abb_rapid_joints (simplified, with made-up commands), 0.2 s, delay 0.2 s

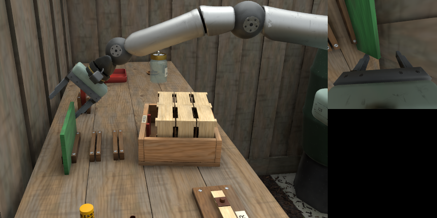R joints 4 74 -8 37 23 25 -110, 923 -81 95, 72 0 -69, 69 0 72, 78. Torso joints 577. Camera 779 827 437, -15 -92 -37, -99 16 1
MoveAbsJ [4.0,73.8,-7.6,36.6,22.9,24.5,-110.0], v10, fine, tool0;
g_MoveTo 78.2;
Set_torso [577.5];

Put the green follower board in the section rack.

MoveAbsJ [-5.1,73.5,-13.8,37.6,20.5,24.7,-98.4], v300, fine, tool0;
